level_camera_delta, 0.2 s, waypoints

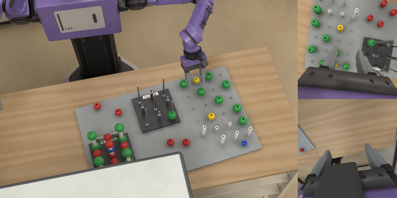R -663 1453 744, 0 100 0, -99 0 -13, 94. L 126 1574 909, 12 90 -41, -96 -1 -28, 49. Base. Camera 2542, -4 88 47, 100 4 0

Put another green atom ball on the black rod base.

R500500500500500500500 L528563525501500498500 B500500500
